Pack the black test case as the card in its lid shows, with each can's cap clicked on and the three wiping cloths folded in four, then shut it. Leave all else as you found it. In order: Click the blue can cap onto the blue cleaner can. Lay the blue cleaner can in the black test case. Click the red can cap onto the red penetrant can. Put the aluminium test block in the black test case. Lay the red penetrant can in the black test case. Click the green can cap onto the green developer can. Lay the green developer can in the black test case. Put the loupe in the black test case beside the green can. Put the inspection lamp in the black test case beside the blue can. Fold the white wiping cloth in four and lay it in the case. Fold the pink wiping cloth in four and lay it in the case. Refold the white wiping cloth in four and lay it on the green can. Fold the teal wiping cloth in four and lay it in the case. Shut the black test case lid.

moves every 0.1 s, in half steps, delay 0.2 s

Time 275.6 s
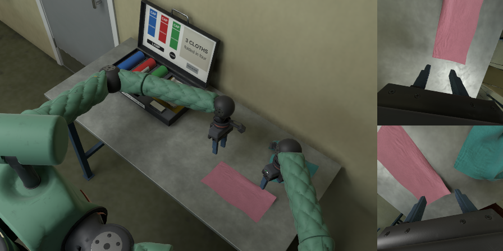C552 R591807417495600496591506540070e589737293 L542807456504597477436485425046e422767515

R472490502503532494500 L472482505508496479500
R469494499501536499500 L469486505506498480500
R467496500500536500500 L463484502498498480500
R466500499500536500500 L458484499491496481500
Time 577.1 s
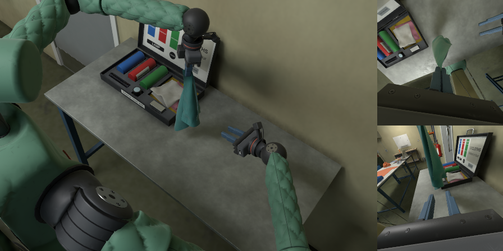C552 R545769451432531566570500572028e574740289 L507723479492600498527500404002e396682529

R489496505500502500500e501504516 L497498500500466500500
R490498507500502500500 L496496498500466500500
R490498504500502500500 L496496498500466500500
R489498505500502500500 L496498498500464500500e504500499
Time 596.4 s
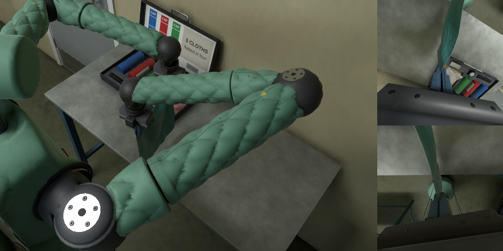C552 R463758438501600500587500451002e566651395 L491756489503600505413500550002e373694532

R467502512500518500500 L500502497500516500500
R479500506500512500500 L500500497501512501500
R486500502501506501500 L500498497501508501500
R493498498501504501500
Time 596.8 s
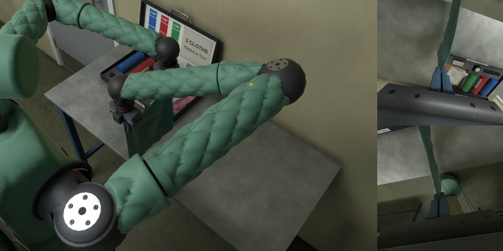C552 R454760442500600500579499439002e561654403 L491758489503600504421500561002e372694532

L500498494
hold
hold
hold
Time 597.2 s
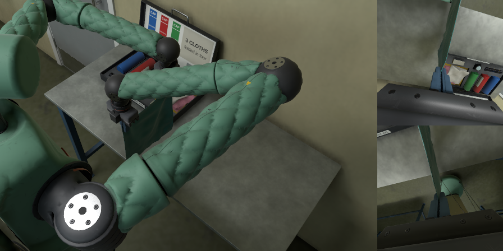C552 R453760443500600500577500437002e561654403 L491758489503600504423499563002e372694532

hold
R502500496 L502496496
R503500494 L503498494
hold
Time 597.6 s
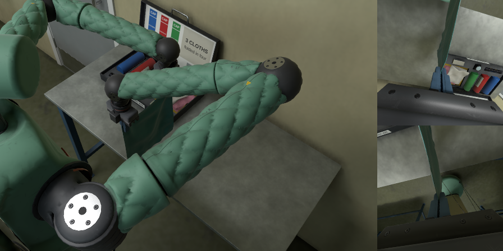C552 R453760443500600500577500437002e561654403 L491758489503600504423499563002e372694532

hold
hold
L500496497
hold
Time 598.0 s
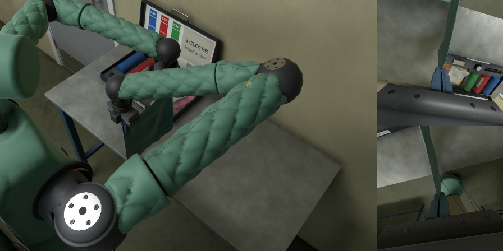C552 R453760442500600500577500437002e561655403 L491758489503600504423499563002e373694532

hold
hold
hold
hold
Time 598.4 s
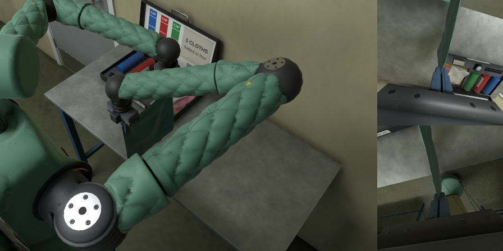C552 R453760442500600500577500437002e561655403 L491758489503600504423499563002e373694532

hold
hold
hold
hold
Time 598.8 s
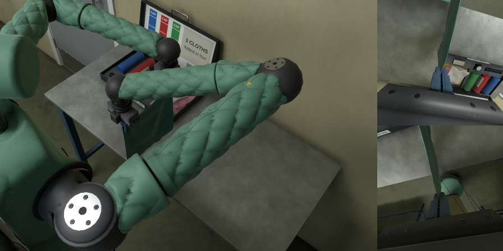C552 R453760442500600500577500437002e561655403 L491758489503600504423499563002e373694532

hold
hold
hold
hold
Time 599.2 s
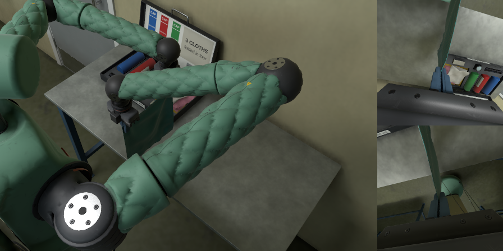C552 R453760442500600500577500437002e561655403 L491758489503600504423499563002e373694532

hold
hold
R499504499 L499502499
R496510501 L496510501
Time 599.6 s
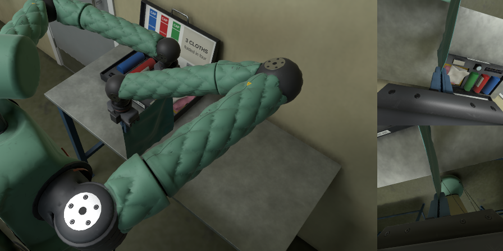C552 R453760442500600500577500437002e561655403 L491758489503600504423499563002e373694532

R493518507 L494520505
R491526511 L493526510
R490532512 L490532512499500499500
R485534514e485526525 L485534514e484516501
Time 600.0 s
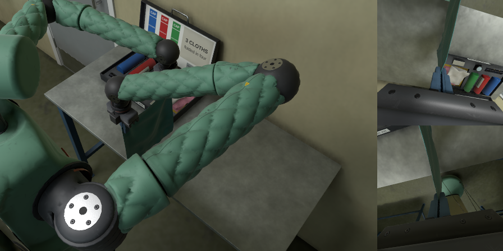C552 R452764444500600500577500437002e559658406 L490762491503600504423499563002e371696532

R480532516500500497500e474524533 L480532516499500499500
R474526519499500496500 L477526519500500497500
R470520520497498497500 L471520522499500496500
R470518523497500497500 L470516520
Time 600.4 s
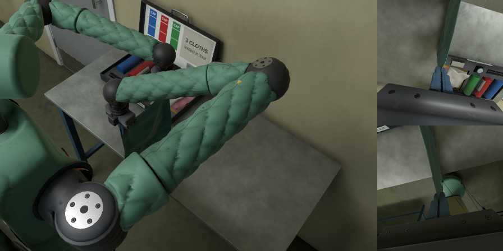C552 R448771448501600499577498437002e554662413 L486769495504600503422501563002e365699532

R471522519 L470520520497500497500
R473524518499500499500 L473526518
R475528518 L474528519
R474530516e469528529 L475528518
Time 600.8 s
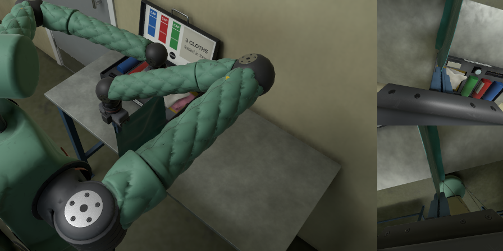C552 R442776453503600497577496437002e548667420 L480774500506600501423504563002e356701531

R474530516501500499500 L473530518499500499500
R473528518 L473530518
R473530518 L474530516
R473532518499500499500 L474530516
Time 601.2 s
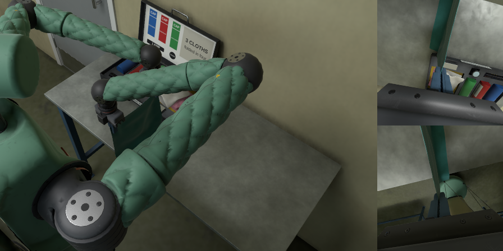C552 R436783458504600497578495437002e541672426 L474781504507600501423505563002e349704530

R475530518 L474530516
R474530516 L474530519500500497500
R474530516 L474530519e479506495
R474530516 L475528518
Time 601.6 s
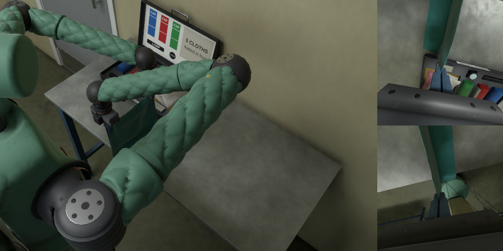C552 R431790462505600496578494437002e535678431 L469788509508600500423506563002e343706529

R474530516499500499500e470528520 L475528518
R475528518e467530520 L474530516
R477524516e470528518 L477526513499500499500
R480524511e473528515 L480522511
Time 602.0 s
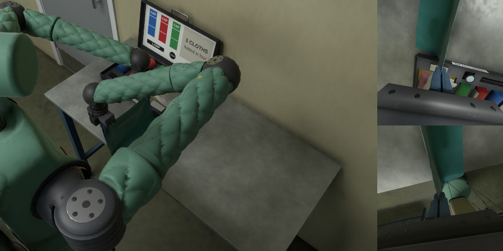C552 R425797467505600495578493437002e528683436 L463795513508600500423506563002e338706528

R484516509e480520511 L486514511
R490510504e487516507 L490510507
R497504500e494512503
Re496512501
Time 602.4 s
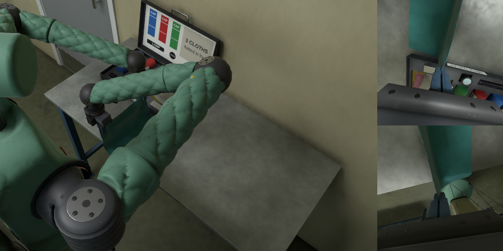C552 R421801469505600495578493437002e524686438 L460799516509600500423507563002e335708527

hold
hold
hold
hold
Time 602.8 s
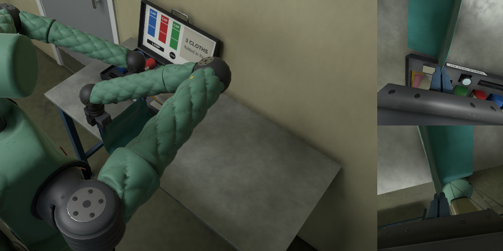C552 R422802469505600495578493437002e524687438 L460799516509600500423507563002e334708527

hold
R502498493501500501500 L503500492501500501500
R506500489504500504500 L507502487504500504500
R512502483507500507500 L512504481505500509500
R515504478508502509500 L515504478508500512500
R518508475510502510500 L518508472511500514500
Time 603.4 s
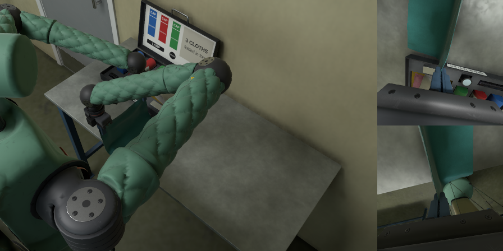C552 R422802468504600497578495437002e527687436 L460800515507600501423505563002e338708528

R516510474510500513500 L518510472514500515500
R519512474511500514500 L521514472512500513500
R519514474511500514500 L521518472510500513500
R518518475511500512500 L519520474510500513500
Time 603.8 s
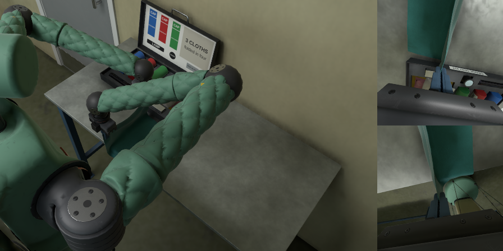C552 R426804464495600504577506437002e537691430 L464803510497600509423492563002e349710529

R518520478510500510500e538524467 L519520477510502510500
R518520478508500512500e535522467 L520522478510500510500
R516520479508500512500e538530461 L518524478508500512500
R518522478510500510500e537534460 L521522475508500512500
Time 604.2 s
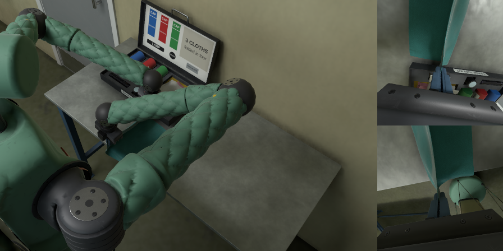C552 R430809459487598511576518438002e545696422 L468807505489598516424482562002e361714529

R519522477510500510500 L522522477510500510500
R518520478511500512500 L519524479511500512500
R518522481510500513500 L518524478512500513500
R516524482511500514500 L518524481512500516500
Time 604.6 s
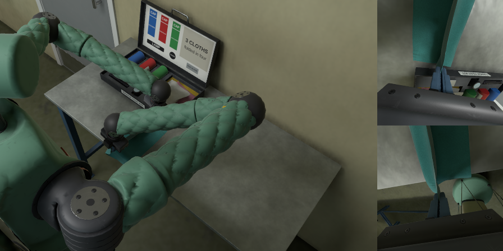C552 R434813455479596518575527439002e553703413 L473813501481596522426472561002e373717527

R515524483512500516500 L516526482512500516500
R513526482515500516500e537546437 L516528482512500516500
R512526483515500516500 L516524482514500515500
R512522486512500516500 L513522485512500513500
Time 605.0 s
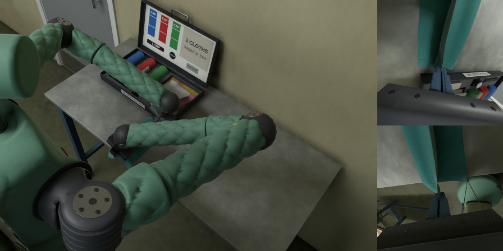C552 R437819452469592525571540442002e561714400 L476819497471591530429459557002e386721524

R510520488510500513500 L512520486511500512500
R507514490508500509500 L509514489508500509500
R504510493505500506500 L506510492505500506500
hold
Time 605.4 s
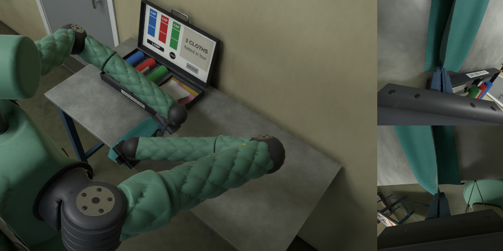C552 R440824449460586533567552446002e566722389 L479824494463585537434448554002e396725521

R499498499501500501500
L499498499
R497498497
hold
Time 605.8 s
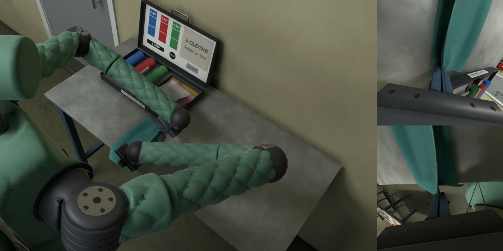C552 R440825449458584534565554447002e567724386 L480825494461584539435446553002e397725521

hold
hold
R500498494 L497498497
R502500493 L496498498
R503502489 L493498498499502501500
